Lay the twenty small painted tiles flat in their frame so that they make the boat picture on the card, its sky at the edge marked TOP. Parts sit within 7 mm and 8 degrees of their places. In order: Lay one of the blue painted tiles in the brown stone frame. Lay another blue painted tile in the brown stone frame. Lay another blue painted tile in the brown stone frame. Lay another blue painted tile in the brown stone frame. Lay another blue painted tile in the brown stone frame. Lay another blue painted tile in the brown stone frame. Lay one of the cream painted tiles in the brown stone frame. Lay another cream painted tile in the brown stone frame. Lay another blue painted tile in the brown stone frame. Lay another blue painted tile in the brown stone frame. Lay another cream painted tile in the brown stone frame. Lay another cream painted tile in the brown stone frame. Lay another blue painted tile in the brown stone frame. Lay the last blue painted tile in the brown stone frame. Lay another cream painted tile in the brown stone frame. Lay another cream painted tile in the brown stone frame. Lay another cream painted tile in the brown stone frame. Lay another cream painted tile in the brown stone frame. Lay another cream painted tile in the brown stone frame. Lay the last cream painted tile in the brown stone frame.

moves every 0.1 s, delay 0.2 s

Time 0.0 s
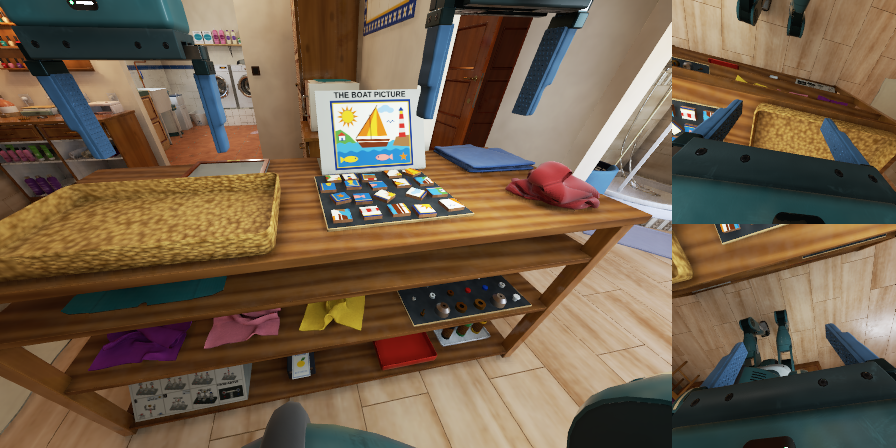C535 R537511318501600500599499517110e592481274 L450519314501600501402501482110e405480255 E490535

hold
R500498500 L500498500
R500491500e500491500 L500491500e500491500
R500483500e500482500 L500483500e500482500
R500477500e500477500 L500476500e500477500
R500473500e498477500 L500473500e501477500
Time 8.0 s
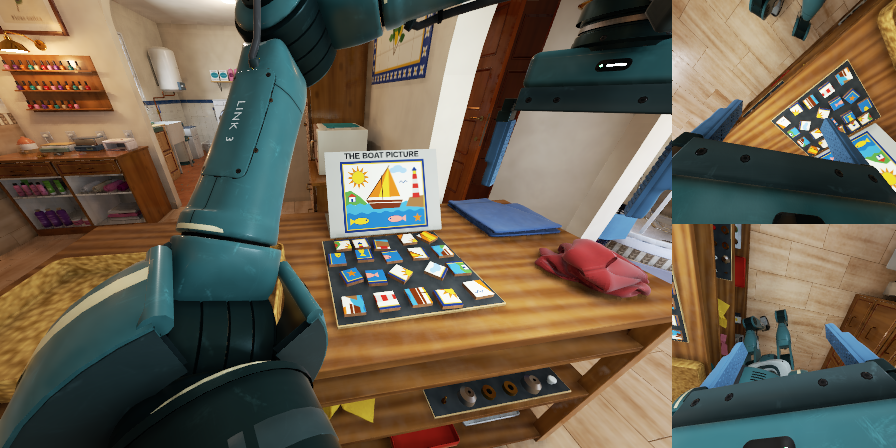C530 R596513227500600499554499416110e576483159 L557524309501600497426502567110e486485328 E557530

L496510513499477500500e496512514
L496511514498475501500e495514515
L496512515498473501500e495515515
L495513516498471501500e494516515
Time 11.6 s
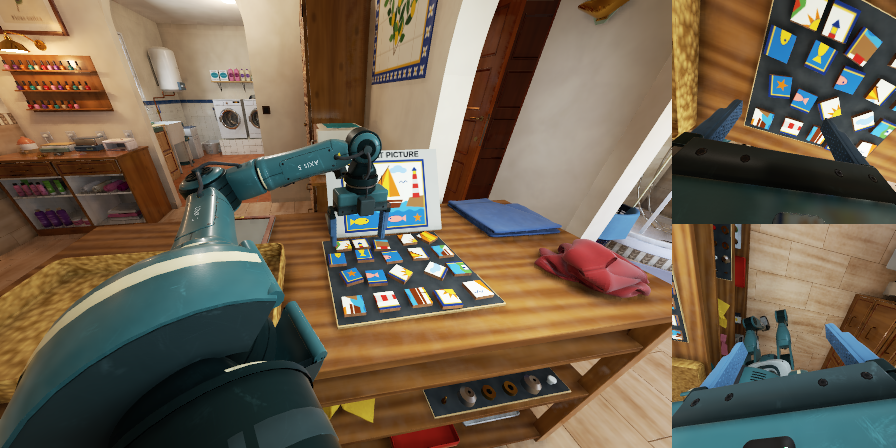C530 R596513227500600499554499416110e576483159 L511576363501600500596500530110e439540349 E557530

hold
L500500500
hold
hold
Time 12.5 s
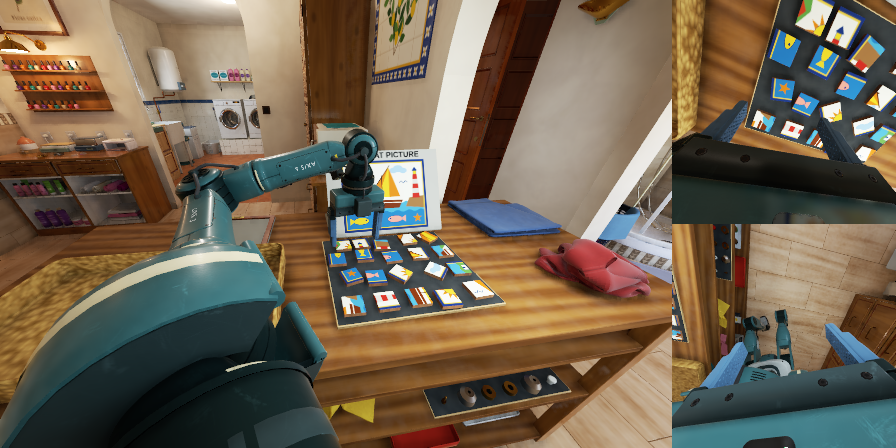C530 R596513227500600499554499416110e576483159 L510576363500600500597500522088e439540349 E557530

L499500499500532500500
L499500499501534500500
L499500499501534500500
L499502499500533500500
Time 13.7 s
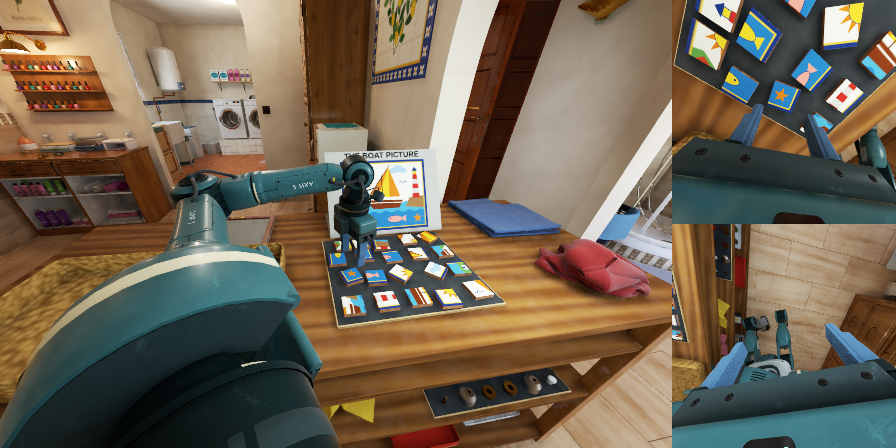C530 R596513227500600499554499416110e576483159 L508593362500600500542500409057e435543347 E557530

L500518500500502500500
L500508500
hold
hold
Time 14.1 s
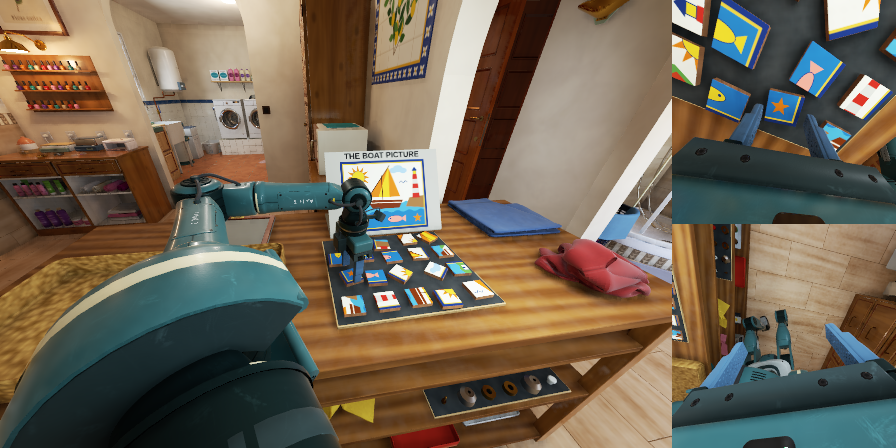C530 R596513227500600499554499416110e576483159 L508602362500600500537500407057e435543347 E557530

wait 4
L501501500
L501503501
L500507501
L500508501499501500500
L500507501
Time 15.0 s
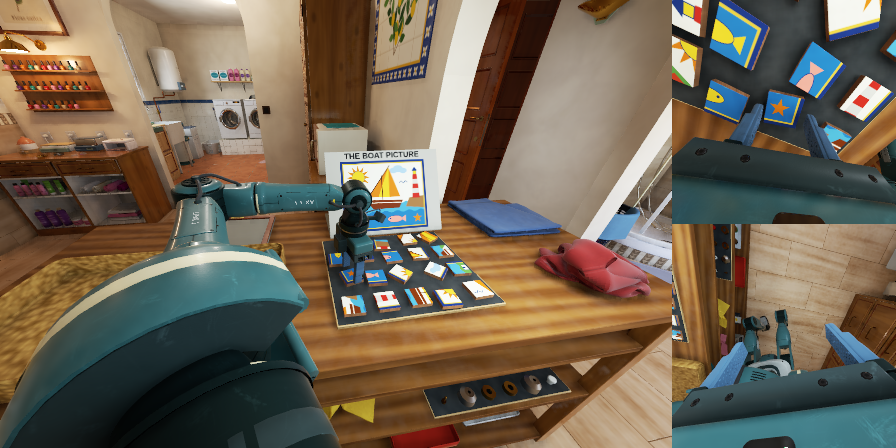C530 R596513227500600499554499416110e576483159 L508602363500600500537500407057e435543347 E557530

L501505501
hold
L500501500
L499500500500500500487
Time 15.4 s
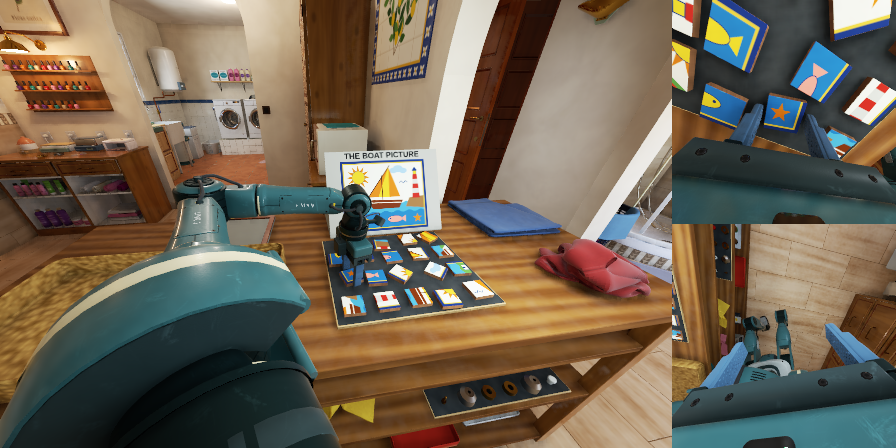C530 R596513227500600499554499416110e576483159 L509605363500600500536500407057e436544348 E557530

hold
L500500500
hold
hold
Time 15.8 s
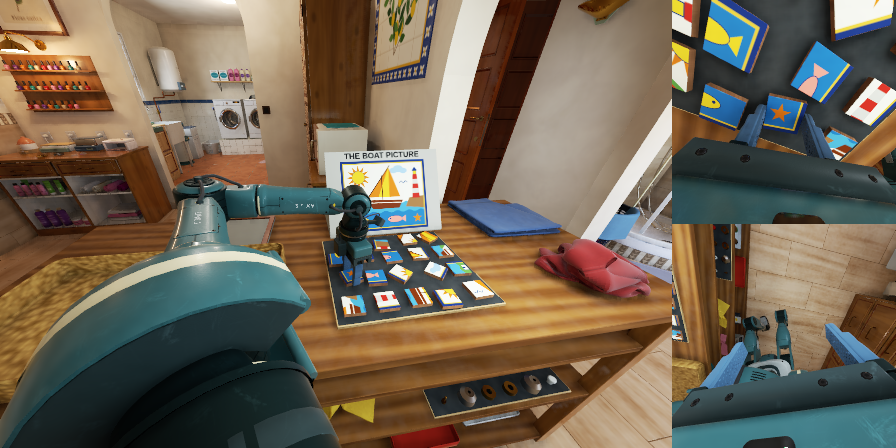C530 R596513227500600499554499416110e576483159 L508605363500600500536500407049e436544347 E557530

L500500500500500500494
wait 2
L500495500
L499489500
L496478501500498500500
L491469504500496500500
L479464511500490500500
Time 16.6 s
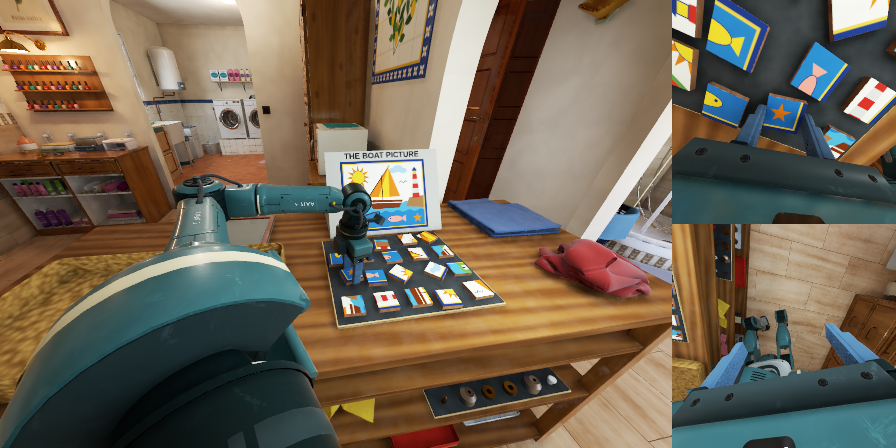C530 R596513227500600499554499416110e576483159 L508602363500600500536500407049e435543347 E557530

L468463517500485500500
L458468522500480501500
L452474524500477501500
Re500500500 L449482526500476500500e478507483
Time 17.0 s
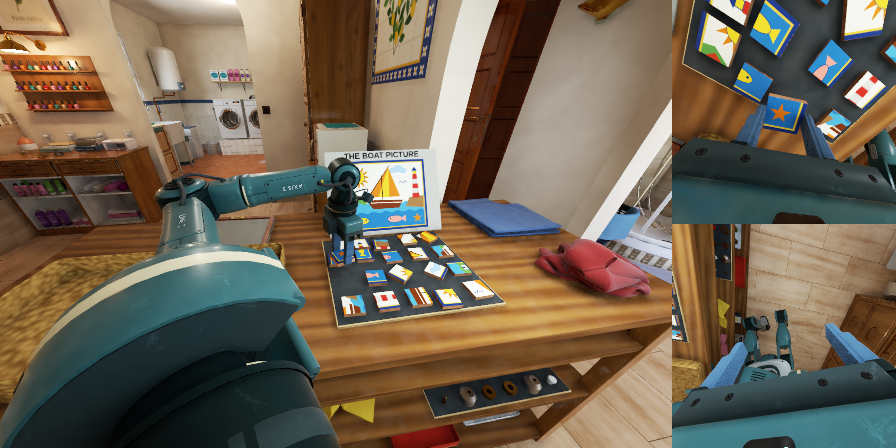C530 R596513227500600499554499416110e576483159 L498587368500600500551500414049e427543342 E557530

L447487527500475500500e480509483
L447493528500475500500
L447497528500475501500
L447501528500475501500
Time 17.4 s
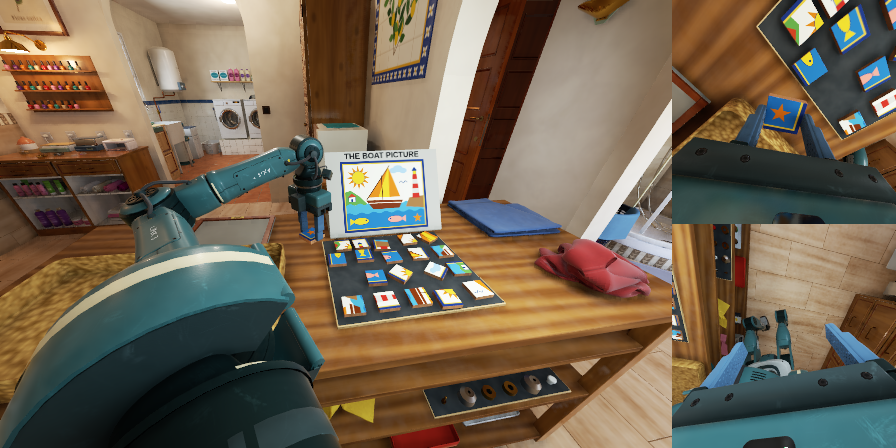C530 R596513227500600499554499416110e576483159 L477580379501600499578499438049e419546335 E557530

L447504528501475501500e488492489
L447508528501475500500e489489491
L448513527501475500500e494493494
L452520526501476500500e497498498
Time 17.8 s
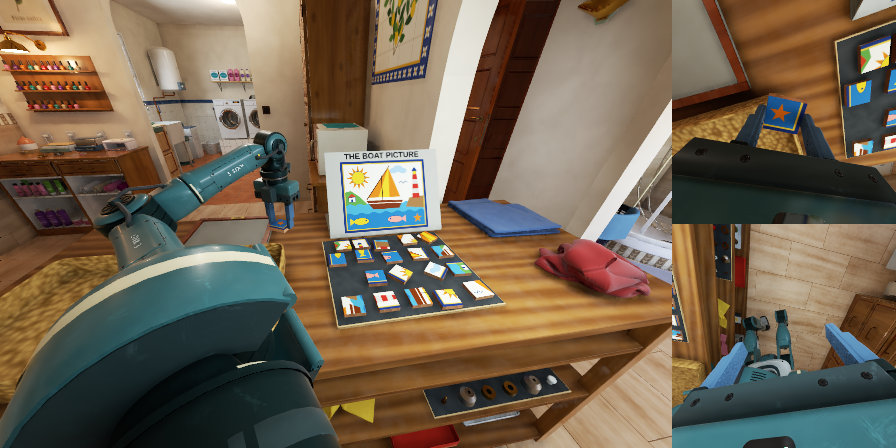C530 R596513227500600499554499416110e576483159 L454581391500600499595499470049e414544331 E557530

L457526524501479501500e500500501
L467529519501485501500e501501502
L479528513501490501500e501501503
L490523507e501501502
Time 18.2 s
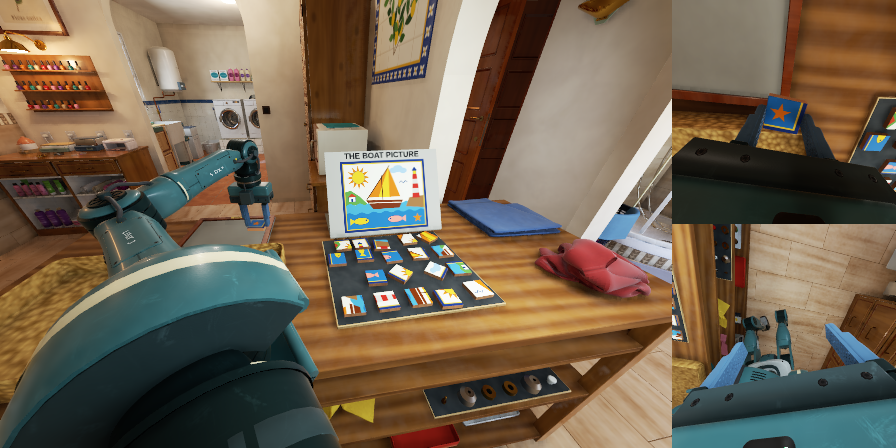C530 R596512227500600499554499416110e576483159 L434589401501600500600499503049e414543330 E557530

L497515502500498500500e500501501
L500507500e500501500
L500502500
hold
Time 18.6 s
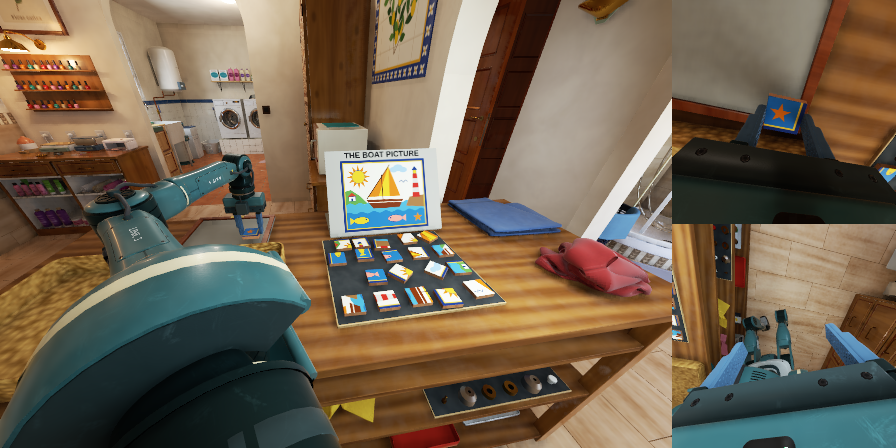C530 R596512227500600499554499416110e576482159 L430597404500600500600500509049e414543331 E557530

hold
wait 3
L500502500
L500503500
L499506499
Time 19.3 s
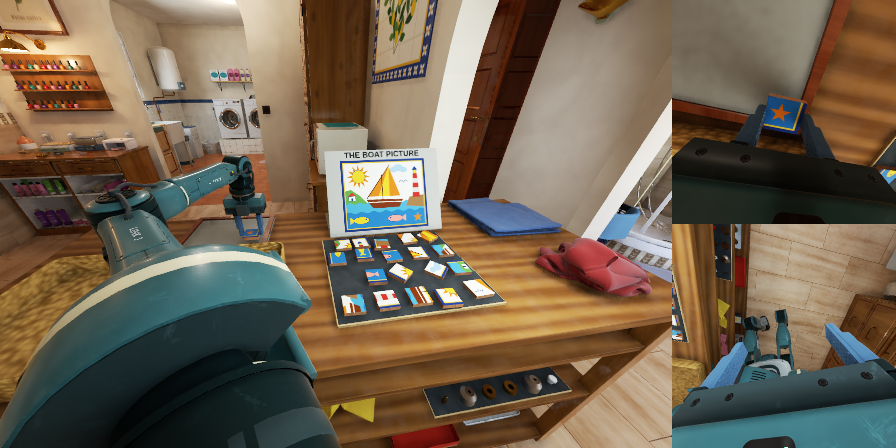C530 R596512227500600499554499416110e576482159 L430598404500600500600500509049e414543331 E557530

L498508499501501500500
L498509499
L498508499
L499507499
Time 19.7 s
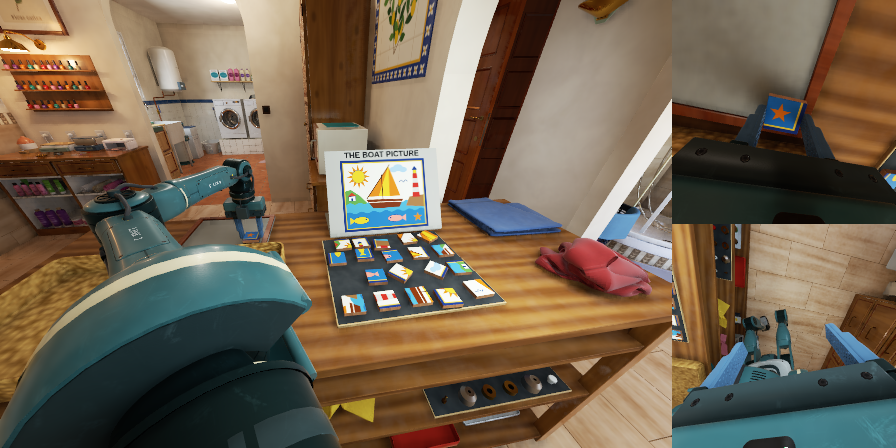C530 R596512227500600499554499416110e576482159 L430601404500600501600500508049e413543330 E557530

L500507500
L500506500
L500504500
hold
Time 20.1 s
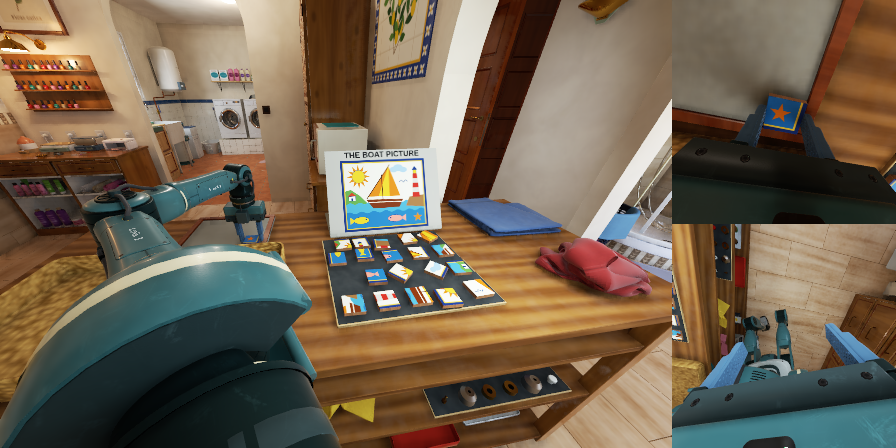C530 R596512227500600499554499416110e576482159 L429604403500600501600500508049e413543330 E557530

L501500499
L502500499
L502500499
hold
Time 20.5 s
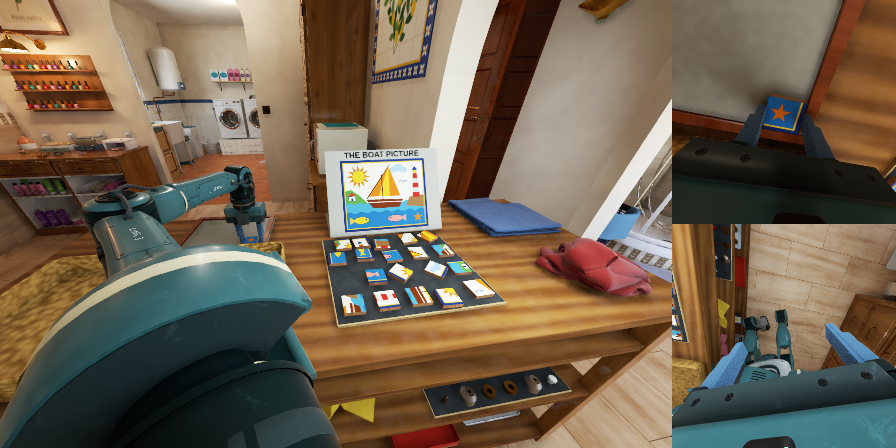C530 R596512227500600499554499416110e576482159 L430604403500600501600500509049e413543330 E557530

hold
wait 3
L501500499500500500510
L501500499500500500509
L500500500
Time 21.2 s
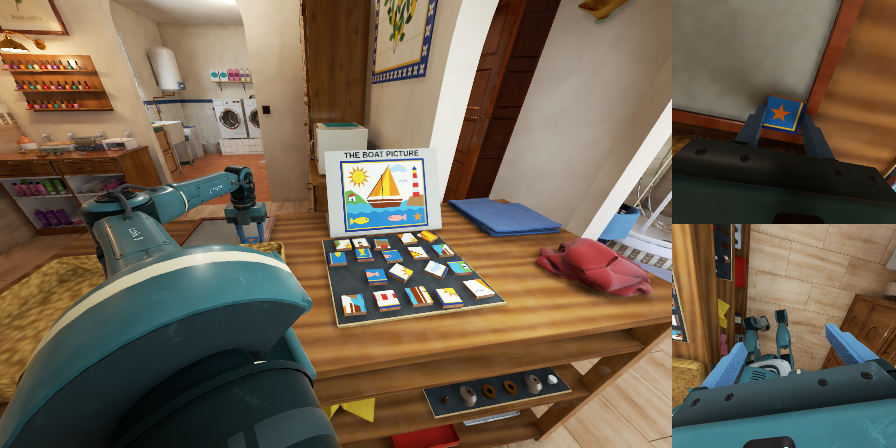C530 R596512227500600499554499416110e576482159 L430605403500600501600500508053e413543330 E557530

hold
L500497500
L500492500
L502484498500502500500
L507475496500504500500
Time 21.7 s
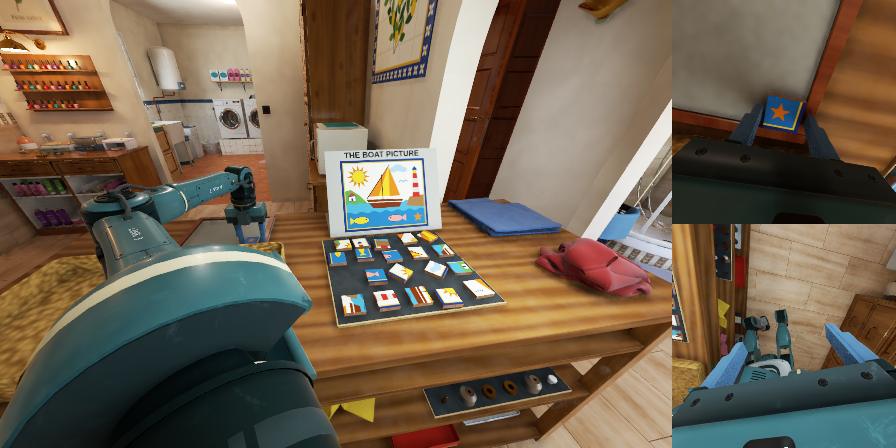C530 R596512227500600499554499416110e576482159 L430604403500600501600500508058e413543330 E557530

Re500499500 L518469492500508500500e499501499
L531466487500514501500
L542468482500520501500
L548474479499523500500
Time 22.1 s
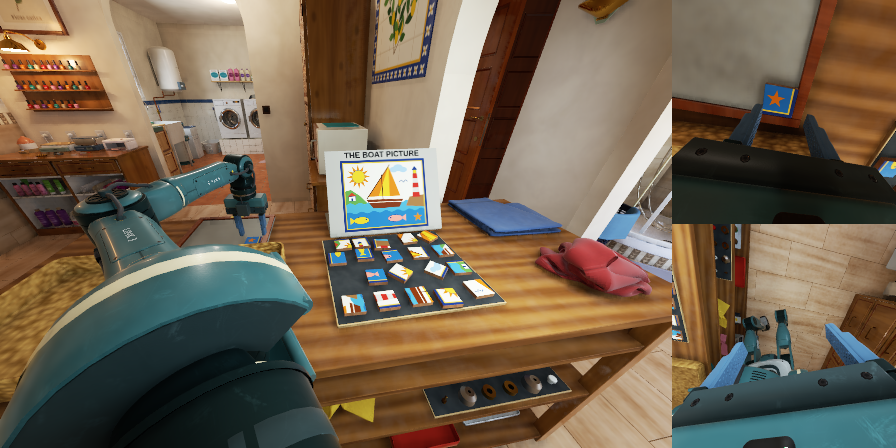C530 R596512227500600499554499416110e576482159 L435593400500600501600500500058e412543329 E557530

L552481477499525500500
L554487477499526500500
L555491476499526500500
L556494476499526500500
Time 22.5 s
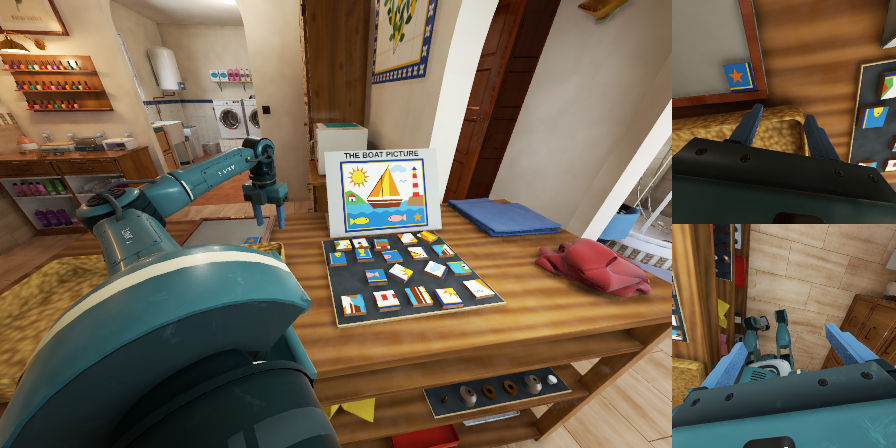C530 R596512227500600499554499416110e576482159 L456583391500600501594501466058e415542332 E557530

L557497476500527500500
L557500476500527500500
L557502476499527499500
L556503476499526499500
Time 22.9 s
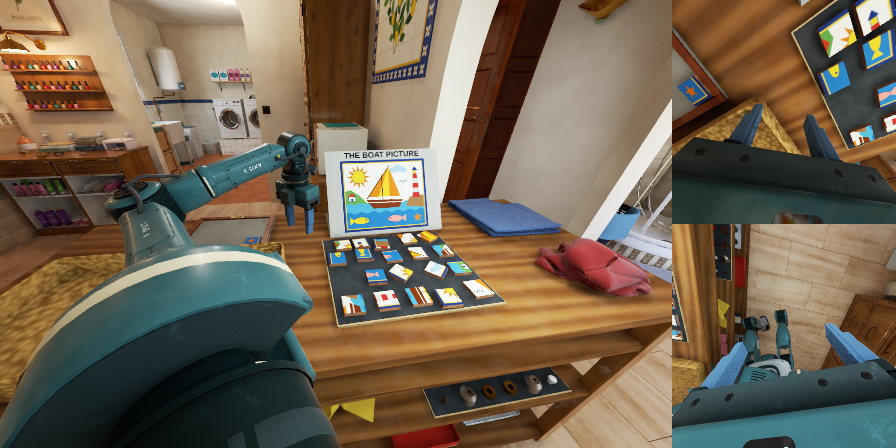C530 R596512227500600499554499416110e576482159 L480580381499600501574501433058e422542339 E557530

L555507477499526500500
L555512477500526500500e535500520
Re501498499 L553518477500525500500e536498518
L550524479500523499500
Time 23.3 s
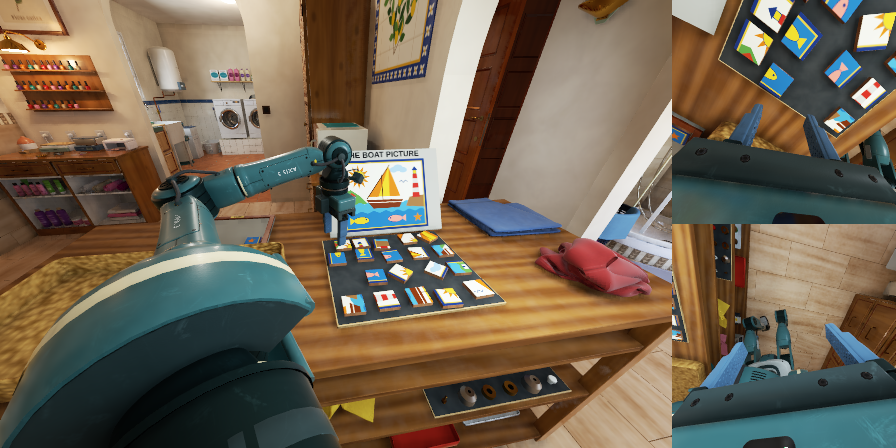C530 R596512227500600499554499416110e576482159 L503582371499600500543500410058e436542348 E557530

L541527483500519499500
L528530488499513500500
L516527493500508500500
L507519497500503499500
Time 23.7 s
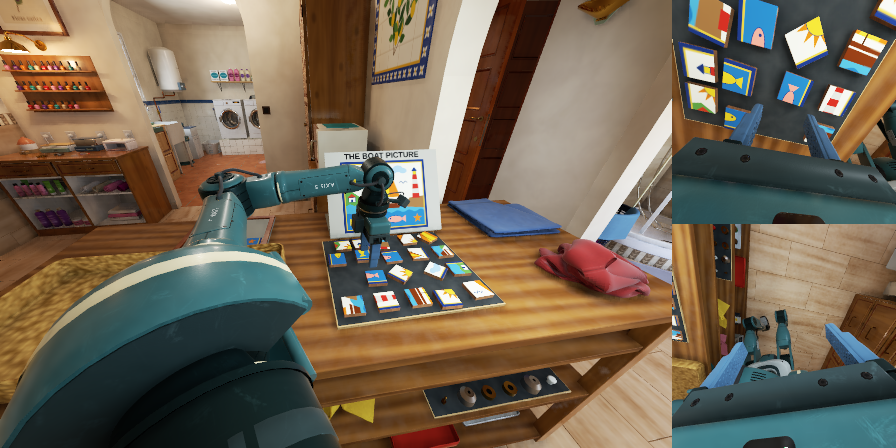C530 R596513227500600499554499416110e576483159 L522593363500600500513501401058e449544353 E557530

L502511499
hold
hold
hold
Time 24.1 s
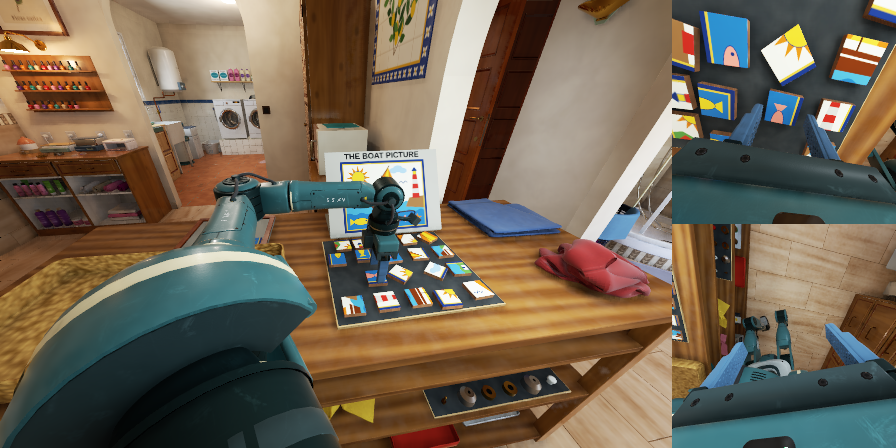C530 R596513227500600499554499416110e576483159 L525601362500600500509500400058e451545353 E557530

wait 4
L500502501
L500505501
L500509501499501500500
L499510501
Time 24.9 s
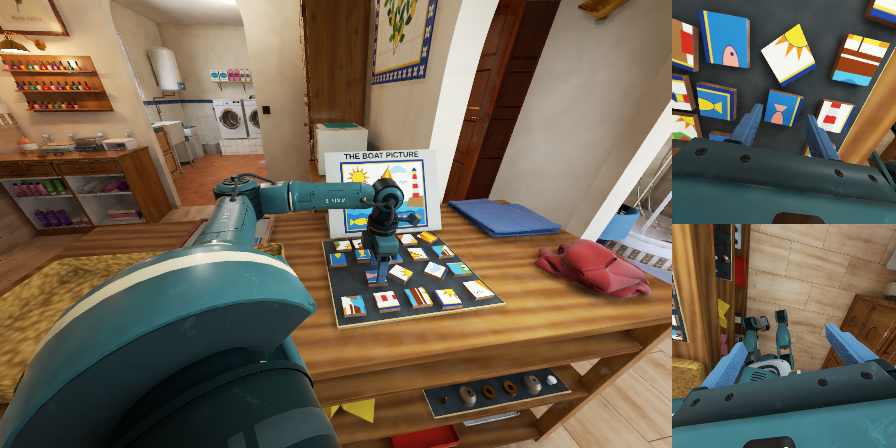C530 R596513227500600499554499416110e576483159 L525601362500600500509500400058e451545353 E557530

L500509501
L500506500
L500503500
L500501500
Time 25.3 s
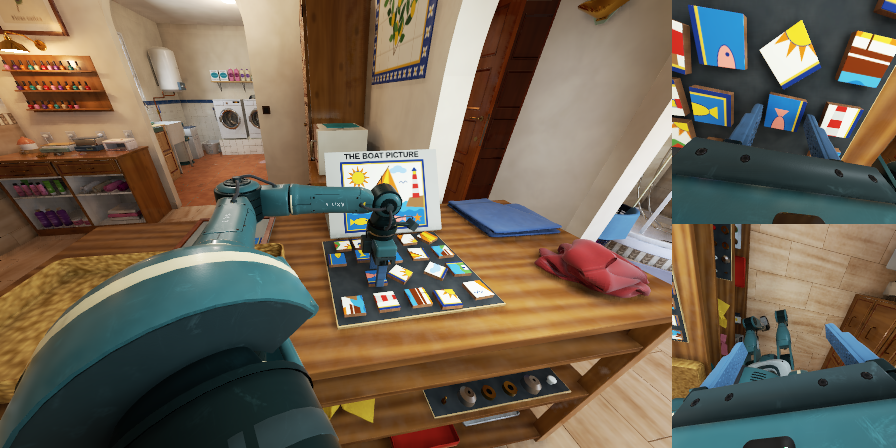C530 R596513227500600499554499416110e576483159 L525605362500600499508499400058e451546353 E557530

hold
L500500500500500500487
hold
hold
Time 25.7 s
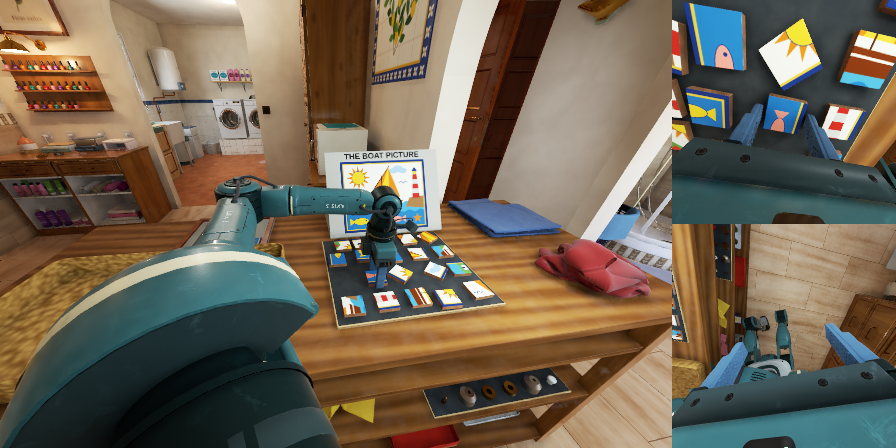C530 R596513227500600499554499416110e576483159 L525605362500600499508499400057e451546353 E557530

hold
hold
L500500500500500500494
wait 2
L500494500
L499487501
L493476503501500500500
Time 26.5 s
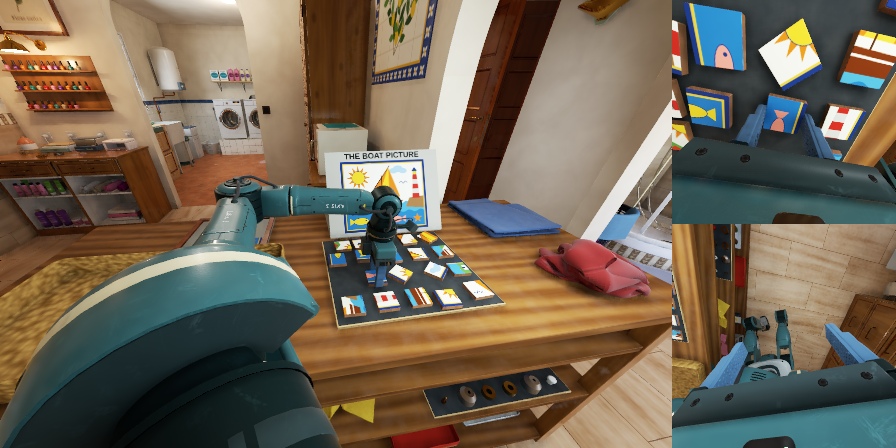C530 R596513227500600499554499416110e576483159 L525605362500600499508499400049e451546353 E557530

L484467505
L469463511
L456465516
L447471519
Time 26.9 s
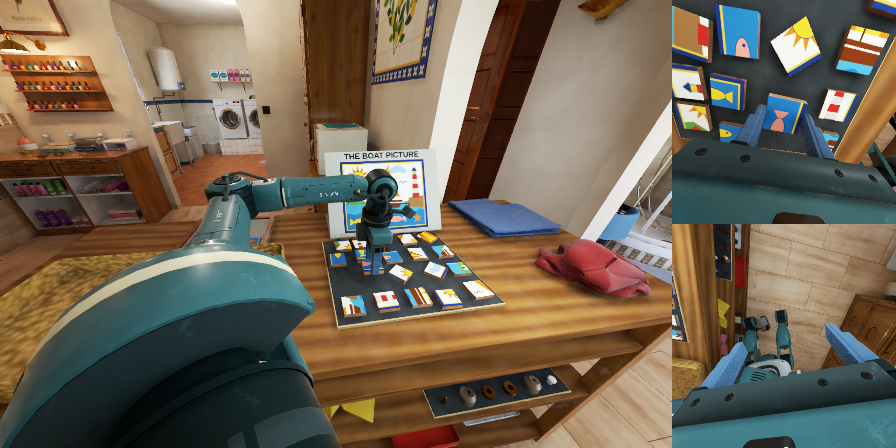C530 R596513227500600499554499416110e576483159 L518592365500600500508500400049e445543351 E557530

L442478521
L440486522
L439490522500500501500e466502477
L438495522e469505477
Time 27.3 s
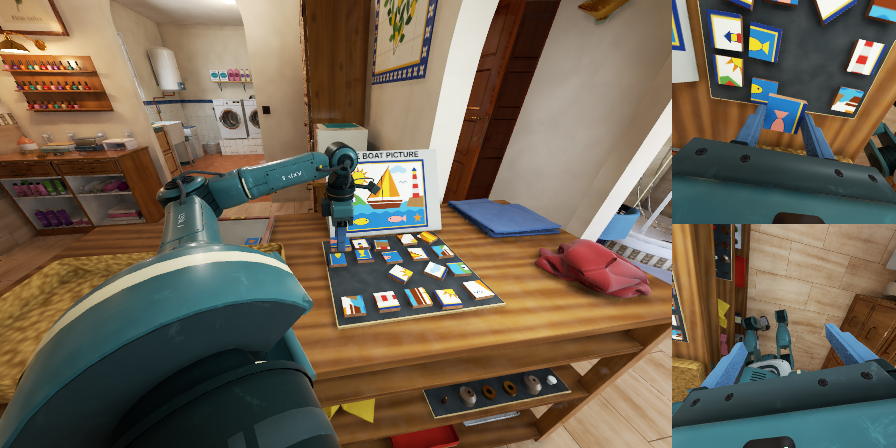C530 R596513227500600499554499416110e576483159 L495582373501600500508500400049e428542343 E557530

L438498523e472504477
L438499523e476501478
L439500522e482500481
L439501522
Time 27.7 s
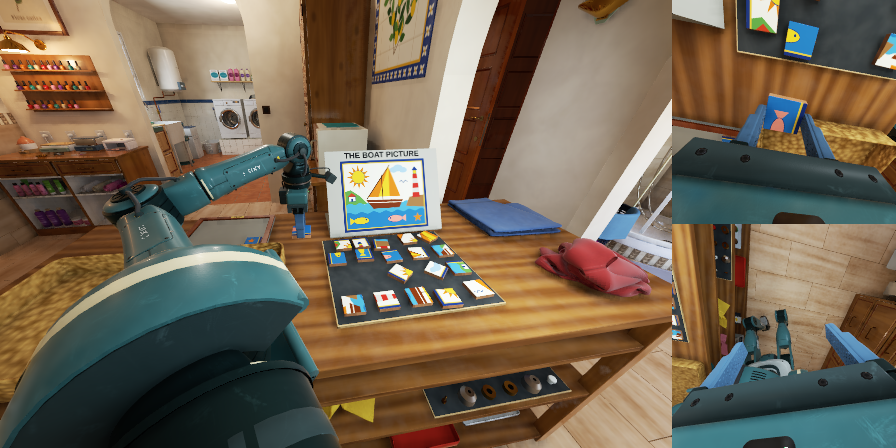C530 R596512227500600499554499416110e576483159 L468581383500600500508500400049e416543333 E557530

L439503523500500500500e489495486
L440507523
L440513522
L443520521
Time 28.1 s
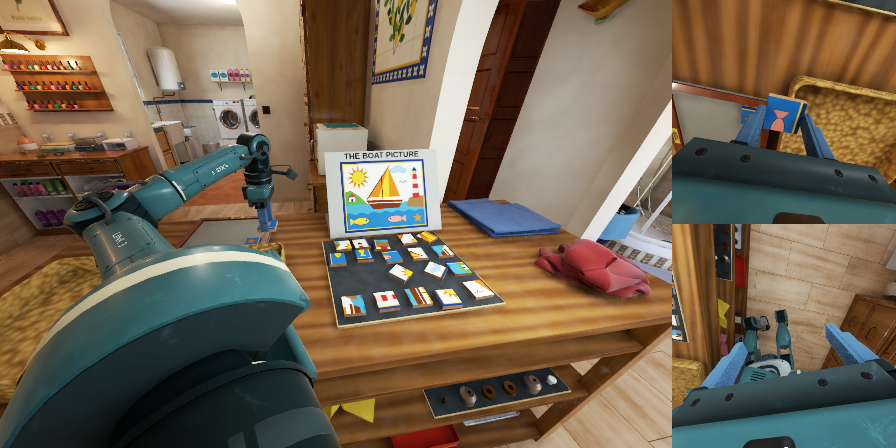C530 R596513227500600499554499416110e576483159 L443583393501600500508499400049e410542327 E557530

L448526520
L460531516
L473532512
L486526507e502506505
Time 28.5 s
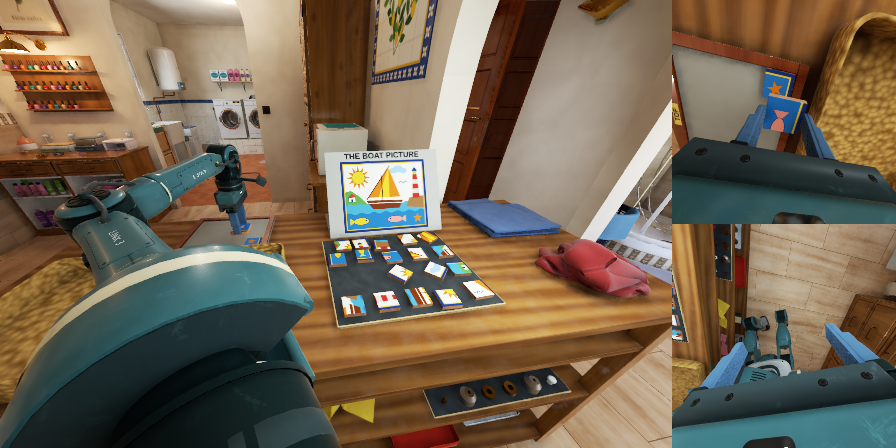C530 R596513227500600499554499416110e576483159 L421593400500600500508500400049e410542326 E557530

L495518503
L500509501
hold
hold
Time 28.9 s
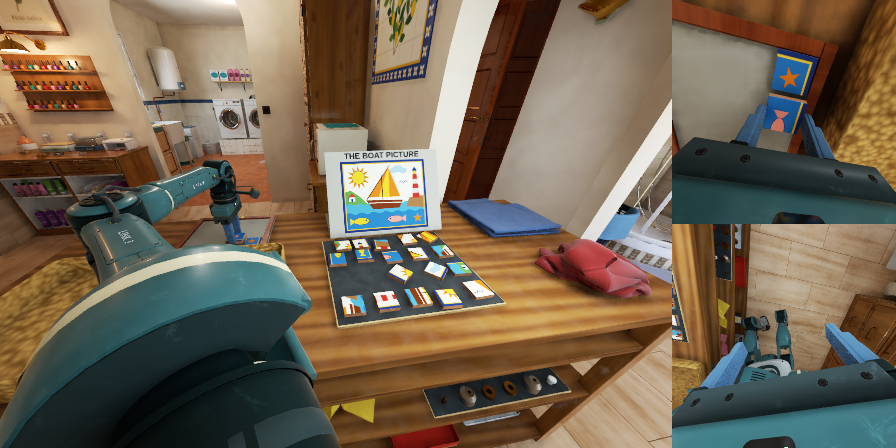C530 R596513227500600499554499416110e576483159 L417601402500600500508500400049e411543327 E557530

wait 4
L500501500
L500502500499499500500
L499505501
L499507501500499500500
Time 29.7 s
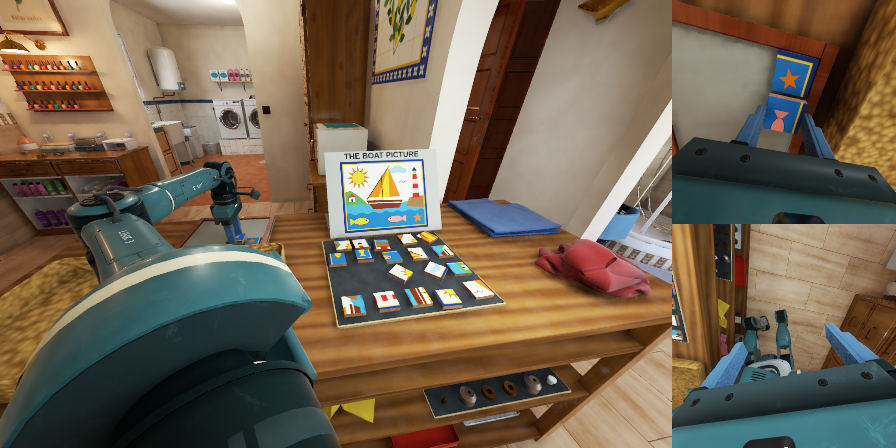C530 R596513227500600499554499416110e576483159 L417601402500600500508500400049e411543328 E557530

L499507500
L500506500
L500505500
L500504500
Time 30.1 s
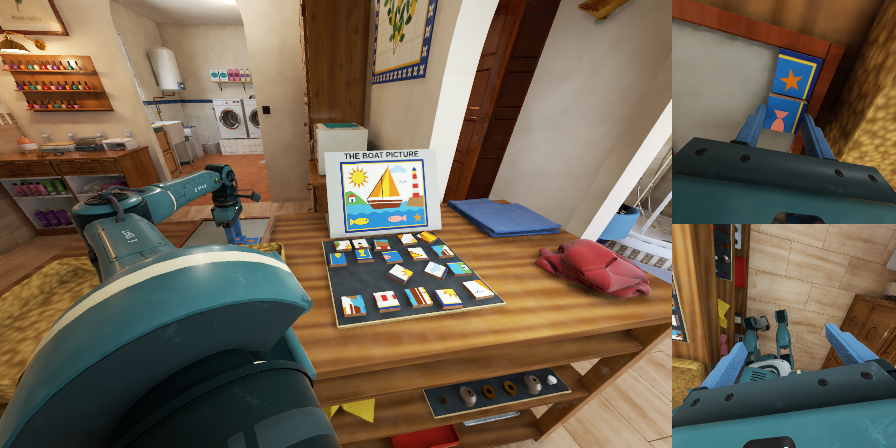C530 R596513227500600499554499416110e576483159 L417604402500600500509500400049e411543328 E557530

hold
L501500499
hold
L501500499
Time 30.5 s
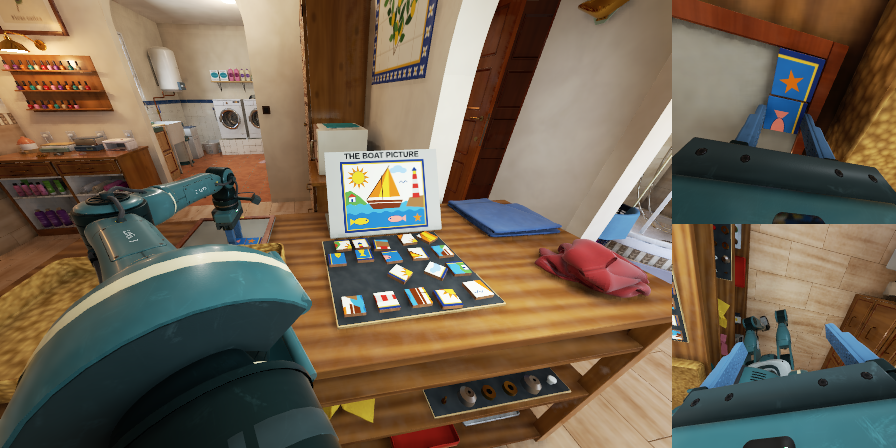C530 R596513227500600499554499416110e576483159 L417605402500600500509500400049e411543328 E557530

L501500499
L501500499
hold
hold
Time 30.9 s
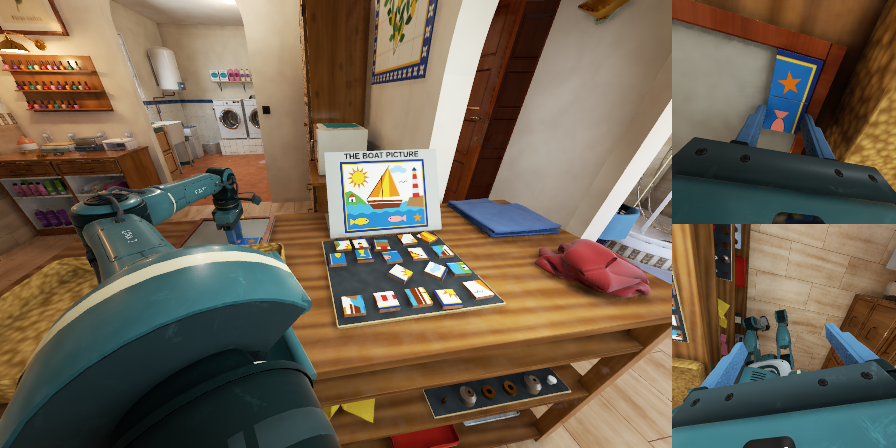C530 R596513227500600499554499416110e576483159 L417605402500600500509500400049e411543328 E557530

hold
L500500500500500500510
L500500500500500500506
hold
hold
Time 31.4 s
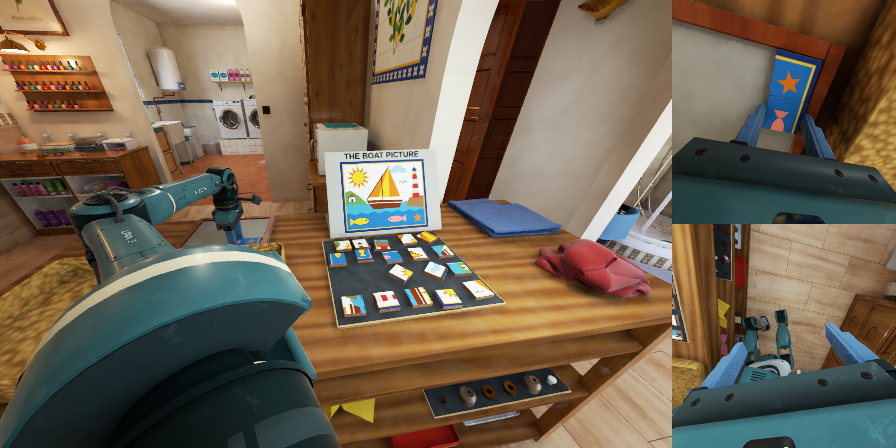C530 R596513227500600499554499416110e576483159 L417605402500600500509500400055e411543328 E557530

L501497500
L501492500
L505483500500502500500
L513475499500505500500
L527471499500511500500
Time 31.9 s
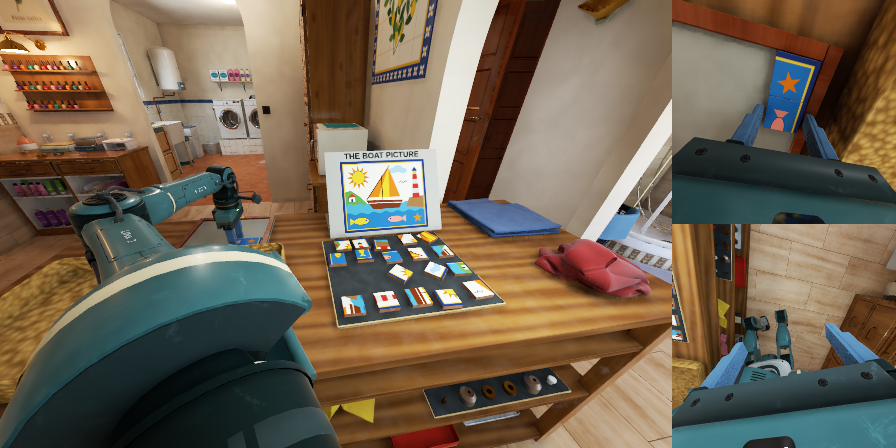C530 R596513227500600499554499416110e576483159 L418603402500600500509500400055e411543327 E557530

L543473499500518500500e506499508
L556478499500523500500e510502512
L561486499500525500500e514502516
L563492499499526500500
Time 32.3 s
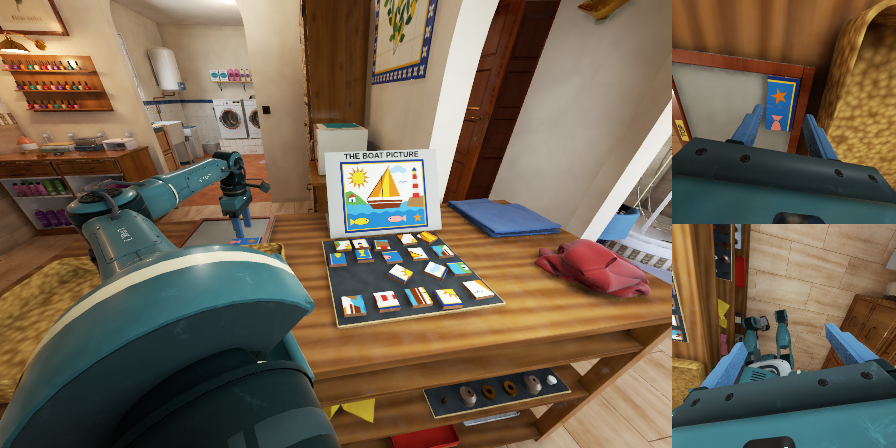C530 R596513227500600499554499416110e576483159 L432592401500600500489500401055e413542330 E557530

L564497499499526500500
L564500498500526500500
L565501498500526499500
L565500499500526499500
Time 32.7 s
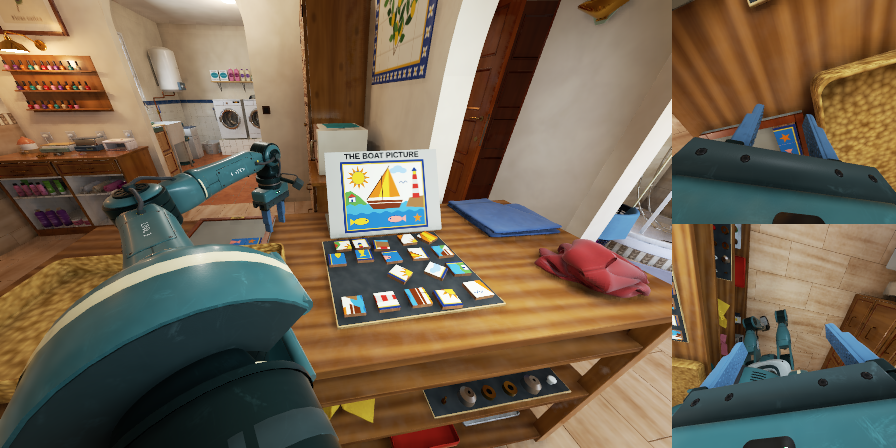C530 R596513227500600499554499416110e576483159 L458589401499600500453500412055e422542338 E557530

L565500499500526500500
L564500499500525500500
L564500499499525499500
L564500499499526499500
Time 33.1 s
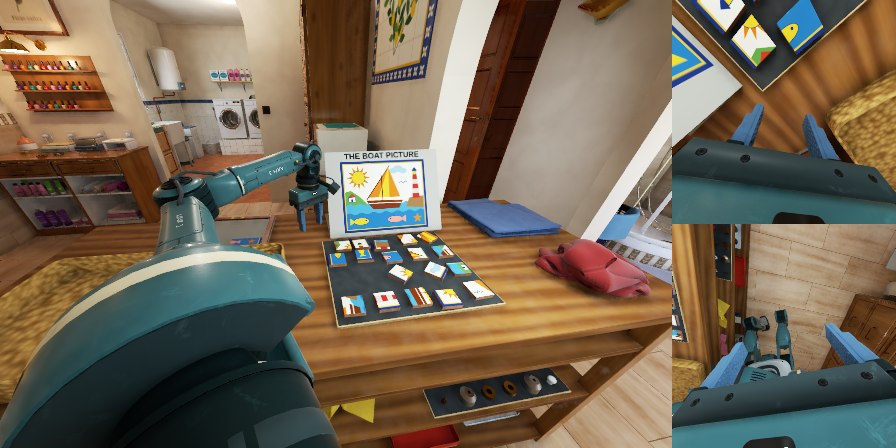C530 R596513227500600499554499416110e576483159 L486589400499600500423500436055e437543348 E557530

Re500500501 L564501498500527499500e548499516
L564505498500526500500
L563510499500525500500
L554517499500521499500
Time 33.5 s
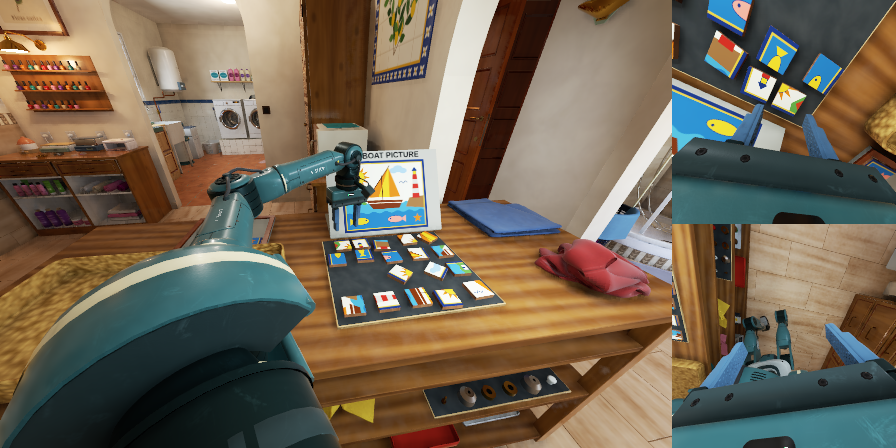C530 R596513227500600499554499416110e576483159 L513589400500600499405500469055e458543355 E557530

L540522499501516499500
L525523499501511499500
L512519499
L504512500
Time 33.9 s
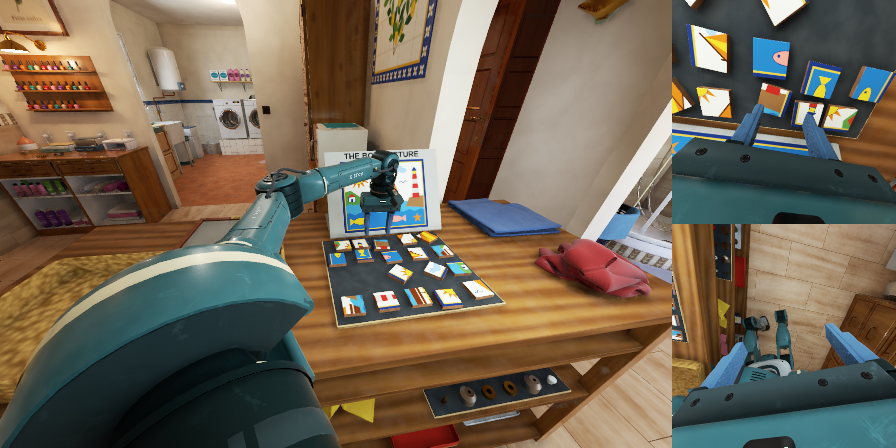C530 R596513227500600499554499416110e576483159 L533596399500600500400500497055e473545356 E557530

L500505501500500500500
L500501500
hold
hold
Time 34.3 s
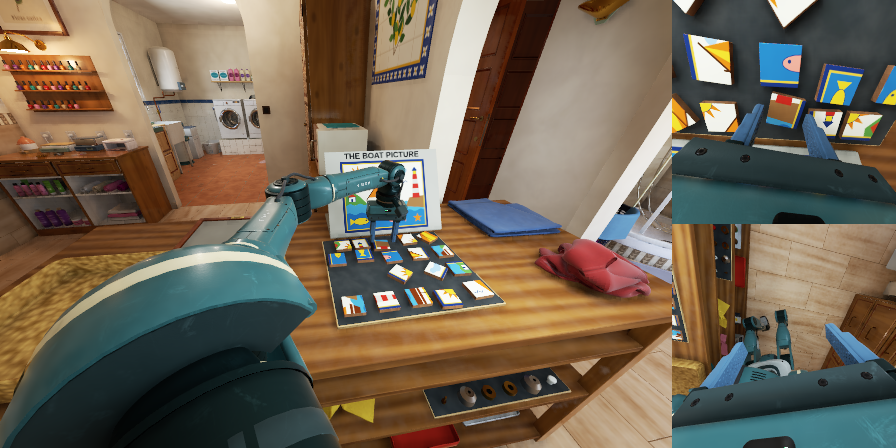C530 R596513227500600499554499416110e576483159 L535600399500600500400500500055e475547356 E557530

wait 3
L500501501
L500503502
L500505505501501500500
L500506508
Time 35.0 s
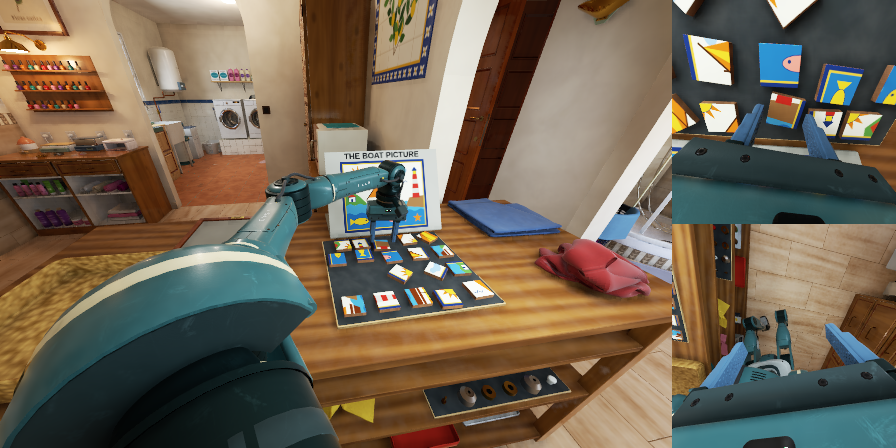C530 R596513227500600499554499416110e576483159 L535600400500600500400500500055e475547356 E557530

L500507508501501500500
L500508507
L499506504501500500500
L499504501501500500500
